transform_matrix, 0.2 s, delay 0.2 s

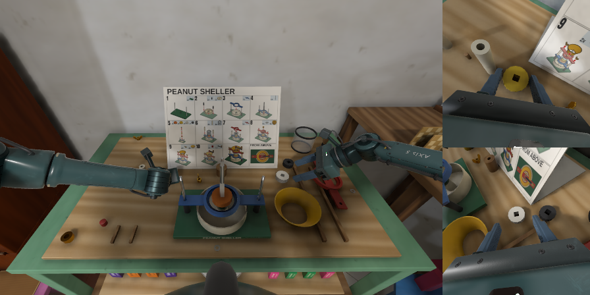R 561 -261 72, 25 66 -71, 93 -36 0, 67. L 565 210 31, 67 23 -71, 32 -95 -1, 57. Base. Head 0 40. Camera 114 0 549, 77 0 -64, 0 -100 0
right matrix: 0.253 0.933 0.255 0.561 0.660 -0.359 0.660 -0.261 0.708 0.001 -0.707 0.072; gripper: 0.067
left matrix: 0.668 0.325 0.669 0.565 0.225 -0.946 0.234 0.210 0.709 -0.006 -0.705 0.031; gripper: 0.057
base: 0.000 0.000 0.000
head: 0.001 0.698

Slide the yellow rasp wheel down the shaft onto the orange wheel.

left matrix: 0.668 0.324 0.669 0.566 0.225 -0.946 0.234 0.210 0.709 -0.005 -0.705 0.031; gripper: 0.054
head: 0.002 0.699
